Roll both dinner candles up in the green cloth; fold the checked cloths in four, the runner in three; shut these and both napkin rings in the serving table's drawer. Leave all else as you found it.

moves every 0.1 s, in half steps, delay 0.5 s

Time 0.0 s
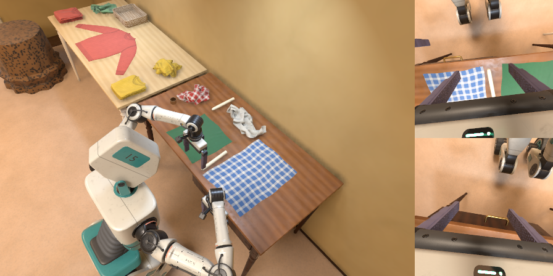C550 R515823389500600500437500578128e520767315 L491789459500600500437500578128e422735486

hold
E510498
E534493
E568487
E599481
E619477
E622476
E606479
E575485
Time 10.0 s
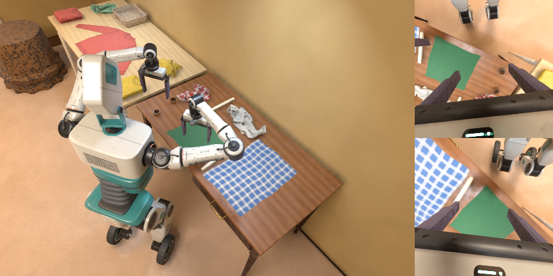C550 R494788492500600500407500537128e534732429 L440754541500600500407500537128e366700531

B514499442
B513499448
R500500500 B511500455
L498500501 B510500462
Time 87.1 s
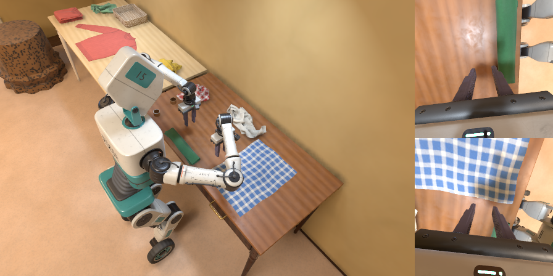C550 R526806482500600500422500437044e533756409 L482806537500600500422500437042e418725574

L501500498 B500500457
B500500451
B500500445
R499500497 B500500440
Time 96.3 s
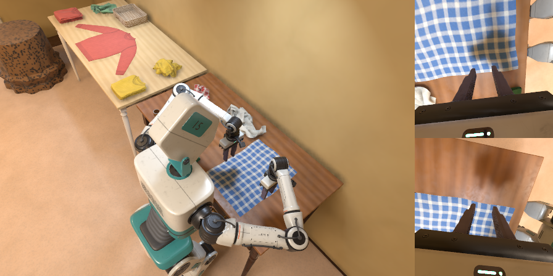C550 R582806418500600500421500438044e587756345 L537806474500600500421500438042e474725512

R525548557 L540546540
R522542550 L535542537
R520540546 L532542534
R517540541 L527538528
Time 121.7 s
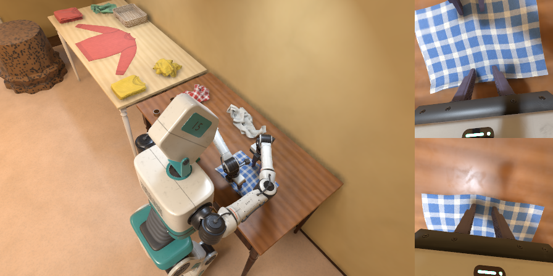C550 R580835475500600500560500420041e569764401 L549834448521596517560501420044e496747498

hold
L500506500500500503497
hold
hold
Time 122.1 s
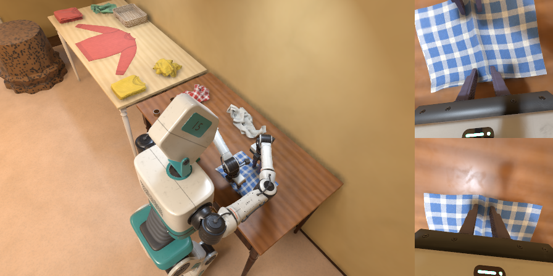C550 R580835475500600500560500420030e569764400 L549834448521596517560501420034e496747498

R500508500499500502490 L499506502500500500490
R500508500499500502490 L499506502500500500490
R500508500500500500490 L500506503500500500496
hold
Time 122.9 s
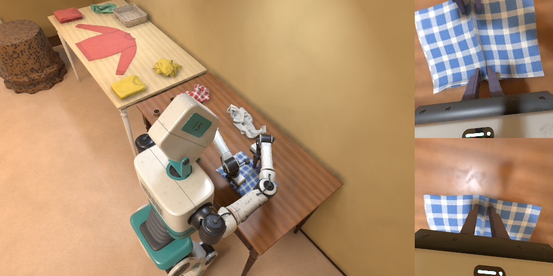C550 R580835475500600500560500420028e568764401 L549834448521596517560501420019e496748498

hold
L499506502
R500508500500500500497
L499508502500500503497
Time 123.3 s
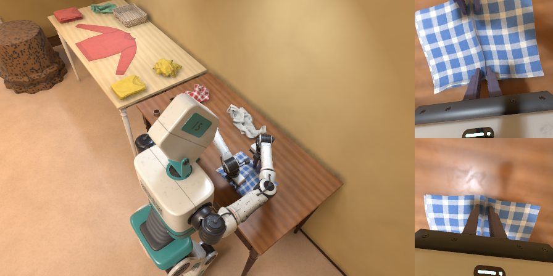C550 R580835475501600500560500420018e569764401 L549834449521596516560500420015e496748498

R500508500499500502494 L499506502500500503490
R500508500499500502494
R498508499500500500495 L500508500500500500500
hold
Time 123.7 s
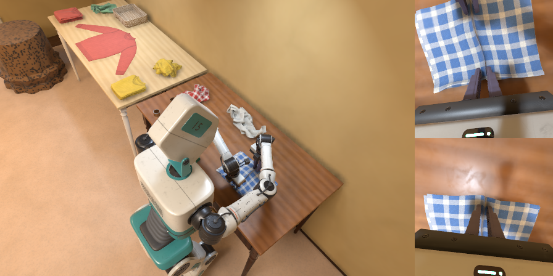C550 R580835475500600500560500420015e569764401 L549834449521596517560500420015e496747498

L499508502
hold
hold
hold
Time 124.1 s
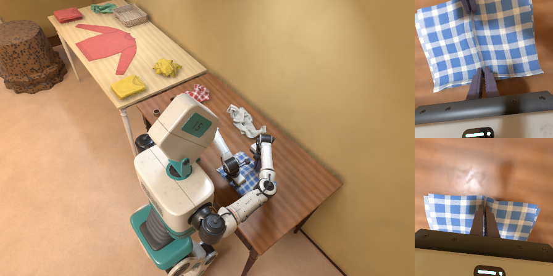C550 R580835475500600500560500420004e568764401 L549834449521596517560501420002e496748498

L499506502
hold
L499508502
hold
hold
hold
hold
R501510498
hold
R498508499
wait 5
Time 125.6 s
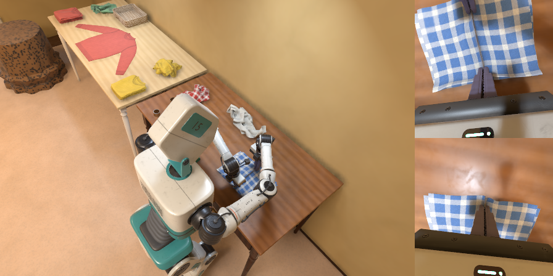C550 R580835475501600501560500420002e569764400 L549834448521596517560501420002e496748498

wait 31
R501502498 L499500502
R501496498 L499492502
R498494499 L500492500
R497496498 L497496498
R494498495 L494500495
R492500494 L492500494
R489500491 L489500491
R487502490 L489500491
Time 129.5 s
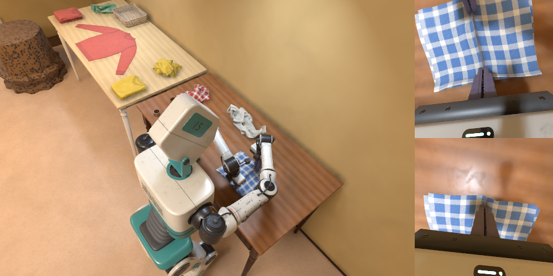C550 R580834475500600500560500420002e569764400 L549833449521596517560501420002e496747498

L492500494
hold
R500500500
hold
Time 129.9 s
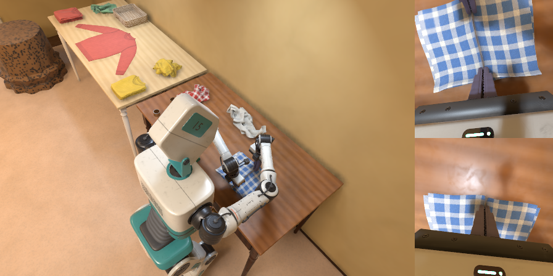C550 R579834474500600500560500420002e570764399 L548833448521596517560501420002e496747498

R500498500 L500500500
R500490500 L500492500
R500482500 L500482500
R500478500 L500476500
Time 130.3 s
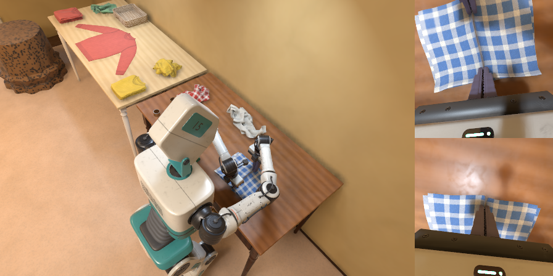C550 R578834473500600500560500420002e571764398 L547833447521596517560501420002e496747498

R501476498 L502476501
R501476498 L502478501
R500478500 L500478500
R499478502 L500478500
R499480502 L500478500
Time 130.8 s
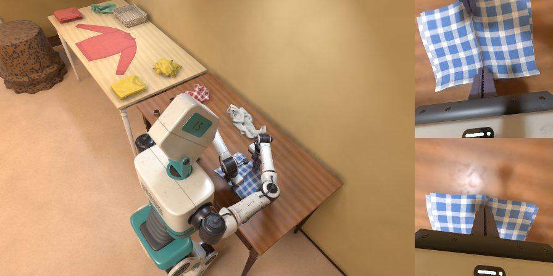C550 R577831473500600500560500420002e571763397 L546830447521596517560501420002e496746498

R500488500
R500496500 L500496500
hold
hold
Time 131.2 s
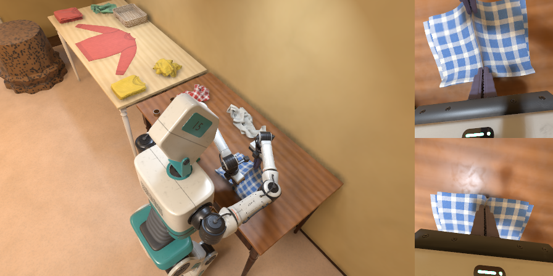C550 R578826472500600500560500420002e572761397 L547825447521596517560501420002e495743498

R495506496498500503500 L500504500501500498500
R489512491495500506500 L500508500504500495500
R487514490495500506500 L498510499504500495500
R487512490495500506500 L498508499504500495500
R486512489495500506500 L500508500504500495500
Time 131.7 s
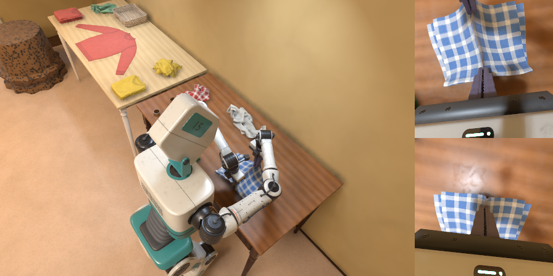C550 R578824472500600500560500420002e572759397 L547823447521596517560501420002e495742498

R487514490495500506500 L500508500504500495500
R487514490495500506500 L500508500504500495500
R487514490495500506500 L500508500505500494500
R487512490495500506500 L500510500505500494500
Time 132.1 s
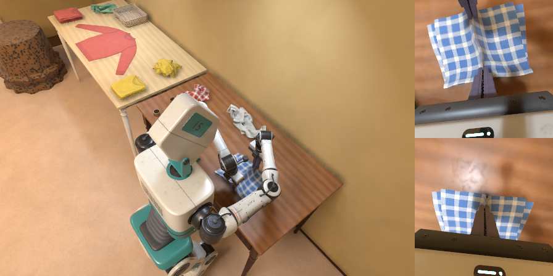C550 R576826471496600497560500420002e572760398 L547824447523595519560501420002e495742498

R487512490495500506500 L501508498504500495500
R487512490495500506500 L500508500504500495500
R487512490496500505500 L500508500504500495500e506496492
R492508494498500503500 L500506500502500497500
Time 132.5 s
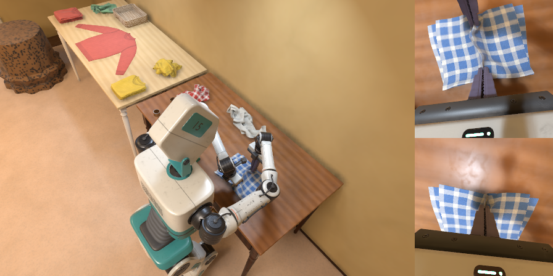C550 R572829468491599493560500420002e571762398 L547826447528594522560501420002e496743497

hold
R500502500
hold
hold
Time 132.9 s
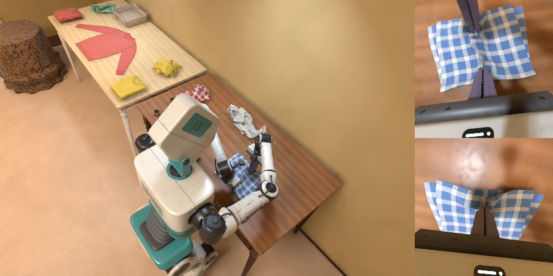C550 R570831467487599490560500420002e570764399 L546828446531592524560501420002e497743496

R500500500500500500528
hold
hold
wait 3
R500498500
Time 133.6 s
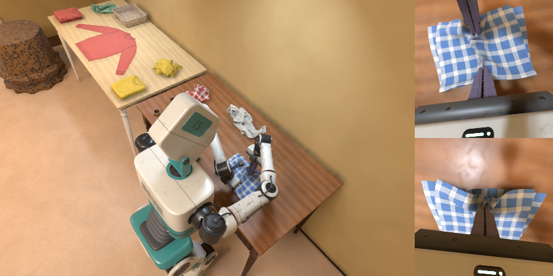C550 R569832466486598489560500420002e570764399 L547828446532591525560501420002e498743495

R500492500502500497500
R500484500504500495500
R500476503505500494500
R502472504506500492500
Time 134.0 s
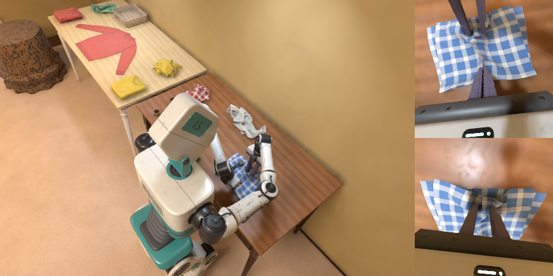C550 R569832466486598489560500420030e570764399 L547828446532591525560501420002e498743495

R502474504506500492500
R504480505506500492503
R508490509506500492500
R512498514507500490505
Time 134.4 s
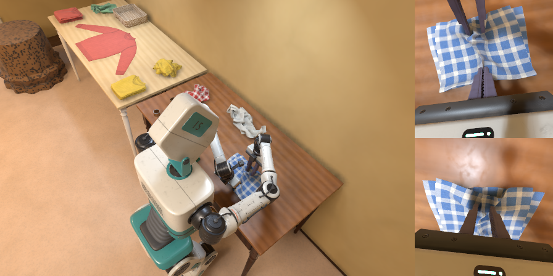C550 R569830466488599491560500420030e571763397 L547828446532591525560501420002e498743495

R519502522507500490500
R525504527507500490503
R531508532507500490500
R533510533507500490500
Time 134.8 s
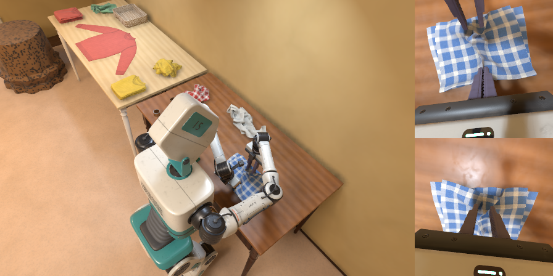C550 R570825467495600496560500420030e573761395 L547828446532591525560501420002e498743495

R521506521505500494500
hold
R502500501
hold
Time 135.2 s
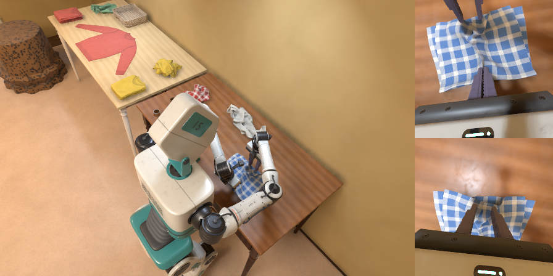C550 R575826472502600501560500420038e573760396 L547828446532591525560501420002e498743495

R502502501
R505510504499500502500
R506518505498500503500
R505522506496500505500
R505520504496500505500
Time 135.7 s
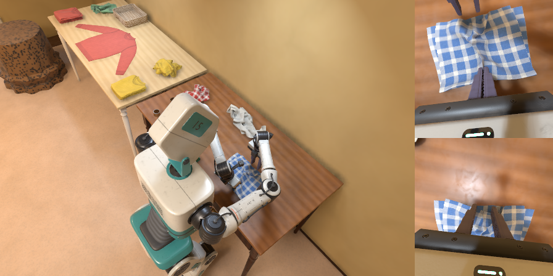C550 R578827476505600504560500420038e571760398 L547828446532591525560501420002e498743495

R503514502496500505500
R502510501496500505500
R500508500496500505500
R497506498495500506500
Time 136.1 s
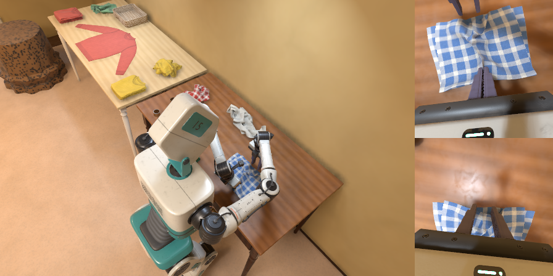C550 R579829477504600503560500420038e570761400 L547828446532591525560501420002e498743495

R494504495494500508500
R489504494494500508500
R489502491494500508500
R487502490494500508500
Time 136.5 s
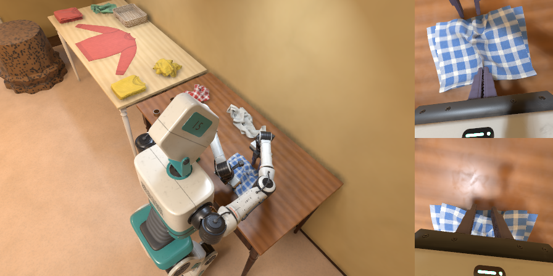C550 R580832477500600500560500420038e567761403 L547828446532591525560501420002e498743495

R492500494495500506500
R497500498
hold
hold
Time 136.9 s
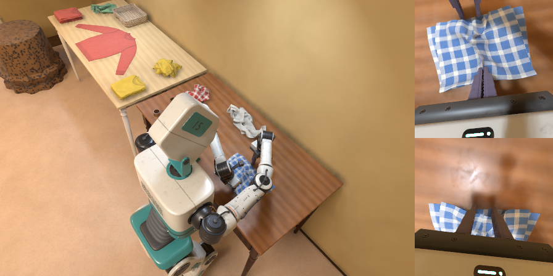C550 R579833476495600496560500420038e564761406 L547828446532591525560501420002e498743495

hold
R500504500
R500506500
R500508500
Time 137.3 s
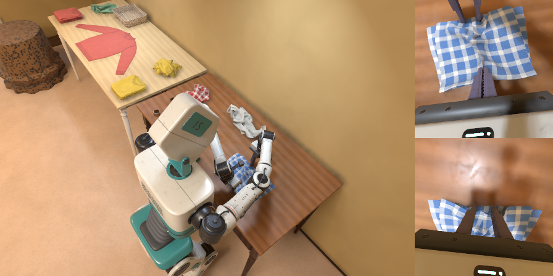C550 R577833475490599493560500420038e562761408 L547828446532591525560501420002e498743495

R498508499
R498506499
R500508497
hold
hold
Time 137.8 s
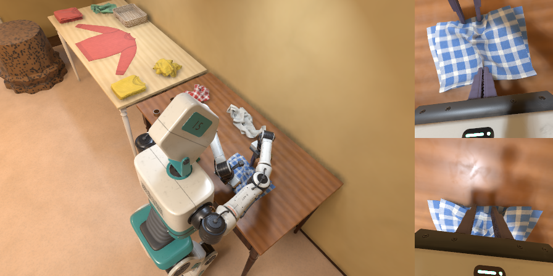C550 R577834475490599493560500420038e562761408 L547828446532591525560501420002e498743495

hold
hold
hold
hold
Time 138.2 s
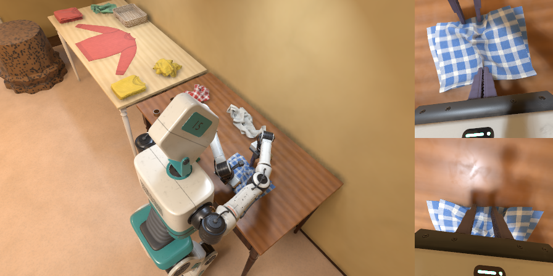C550 R577835475491599493560500420038e562762408 L547828446532591525560501420002e498743495

hold
R498508499500500500490
R498508499500500500490
R500508497499500502490
hold
hold
R499508502502500501497
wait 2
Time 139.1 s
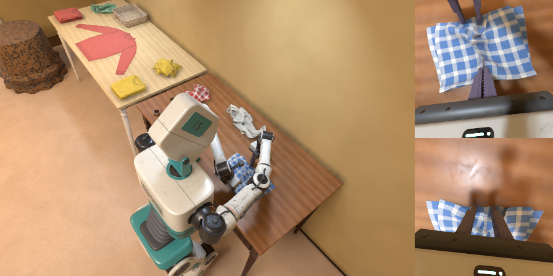C550 R577835475492599493560499420038e562762408 L547828446532591525560501420002e498743495

hold
hold
R497506500500500503490
R497506500500500503490
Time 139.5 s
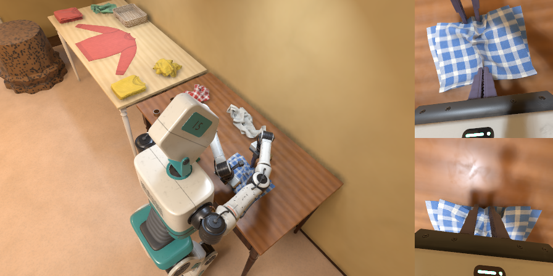C550 R577835475492599492560499420028e562762408 L547828446532591525560501420002e498743495

R497508500502500501497
hold
R497508500499500502497
R497508500499500502493
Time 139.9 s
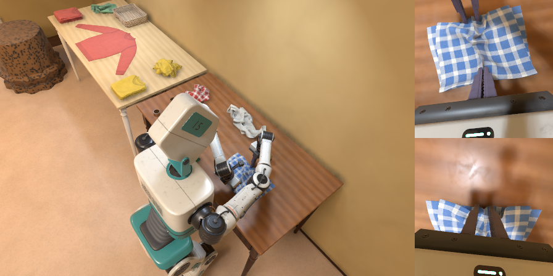C550 R577835475492599493560499420025e562762408 L547828446532591525560501420002e498743495

R497508500500500503495
hold
hold
R498508499500500500500
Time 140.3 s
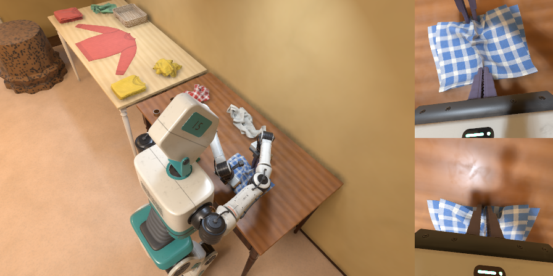C550 R577835475492599493560500420013e562762407 L547828446532591525560501420002e498743495

hold
hold
hold
hold
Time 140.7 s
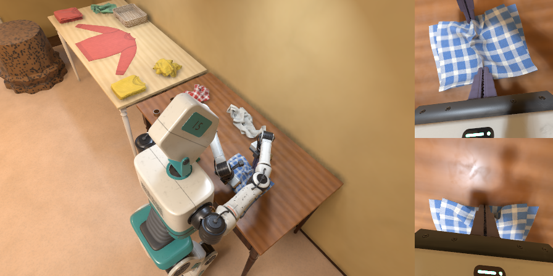C550 R577835475491599493560500420003e562762408 L547828446532591525560501420002e498743495

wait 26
R498510499
hold
R498508499
hold
hold
hold
hold
hold
hold
hold
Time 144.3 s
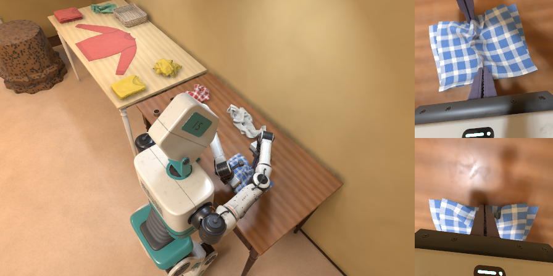C550 R577835475491599493560499420003e562762408 L547828446532591525560501420002e498743495

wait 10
R500494500500500500500 L499492502499500502500
R501480498501500498500 L499484502498500503500
R503468500502500497500 L499480502498500503500
R503462500504500498500 L497478500498500503500
R503460500504500498500 L497476500498500503500
R504462498 L498474499496500505500
R503462500501500498500 L498472499
R503460500502500497500 L497472500498498503500
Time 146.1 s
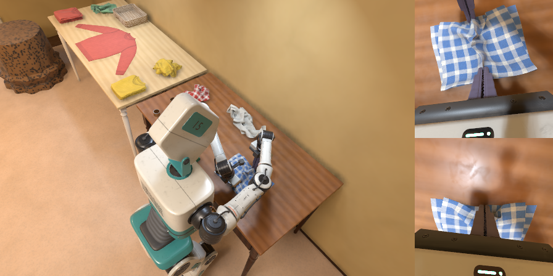C550 R577832475492599493560499420003e563761407 L546826447531592524560501420002e497742496

R503458500 L498470499496500505500
R504458498501500498500 L500468500
R501458498 L500464500498500503500
R501458498501500498500 L497462498496500505500
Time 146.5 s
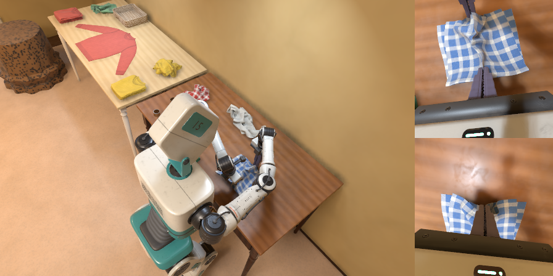C550 R578824475494600496560500420003e567758404 L546821447528593522560501420002e496739497

R503454500502500497500 L498460499
R503454500 L498458499498500503500
R504454498501500498500 L498454499496498505500
R501454498501500498500 L498452499
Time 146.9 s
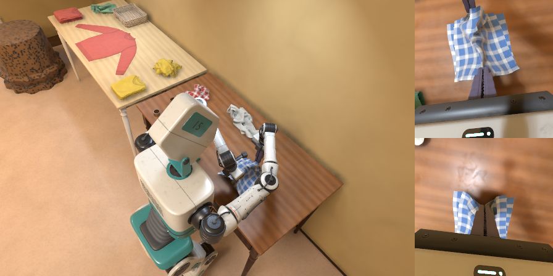C550 R578814474496600497560500420003e569753403 L545814447526594520560501420002e494736498

R501450498502500497500 L500452497499500504500
R501454498 L498454499498502506500
R503472500 L498470499498500503500
hold
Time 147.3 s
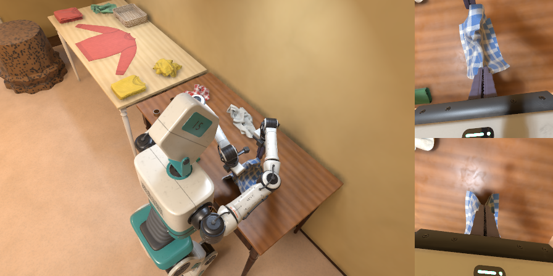C550 R579805474498600498560500420003e570749402 L545805446523596518560500420002e493732499

R500500500
R500500500
hold
hold
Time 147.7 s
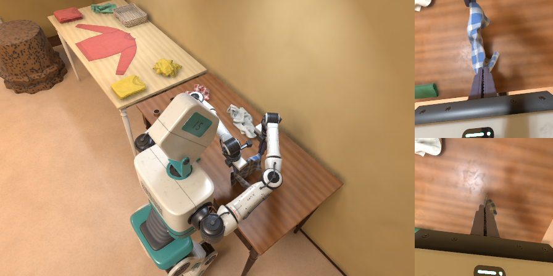C550 R579795474499600500560500420003e570743401 L545794446520597516560501420002e492727498

hold
hold
hold
hold
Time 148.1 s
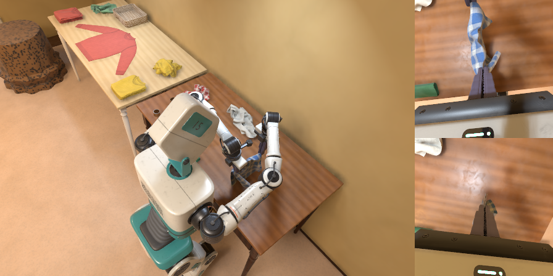C550 R579794474499600500560500420003e570743401 L545794446520597516560501420002e491727498

hold
hold
hold
hold
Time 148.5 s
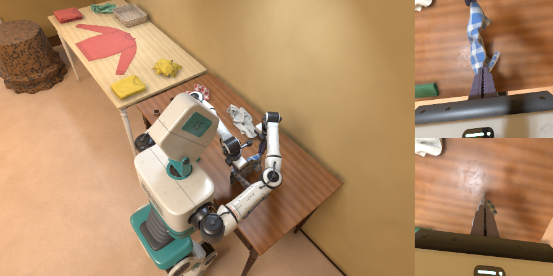C550 R579794474499600500560500420003e570743401 L545794446520597516560501420002e491727498

hold
hold
hold
hold
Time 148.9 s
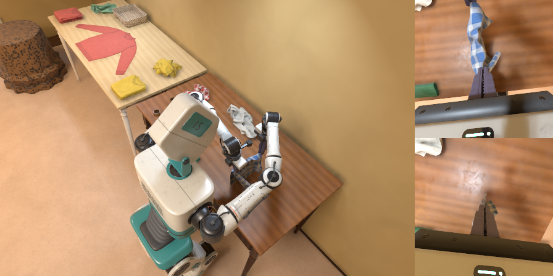C550 R579794474499600500560500420003e570743401 L545794446520597516560501420002e491727498

hold
hold
hold
hold
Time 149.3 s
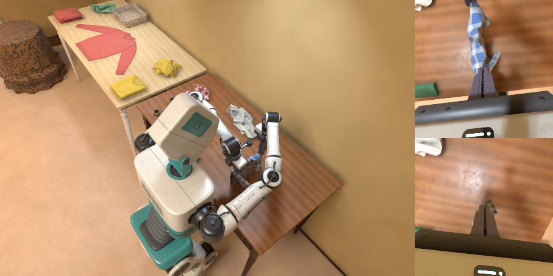C550 R579794474499600500560500420003e570743401 L545794446520597516560501420002e491727498

hold
hold
hold
hold
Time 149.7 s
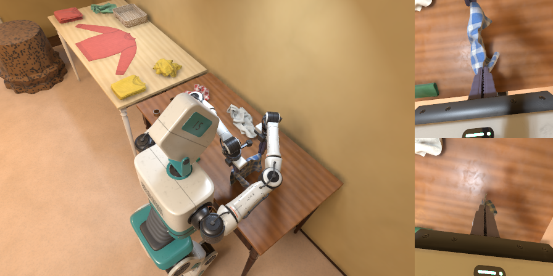C550 R579794474499600500560500420003e570743401 L545794446520597516560501420002e491727498

hold
hold
hold
hold
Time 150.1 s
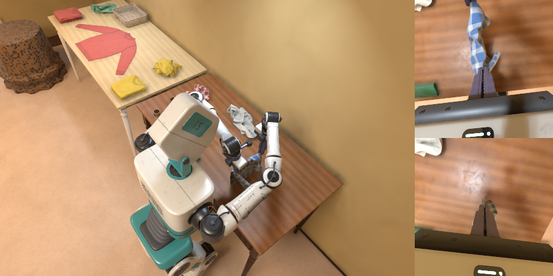C550 R579794474499600500560500420003e570743401 L545794446520597516560501420002e491727498

hold
hold
hold
hold
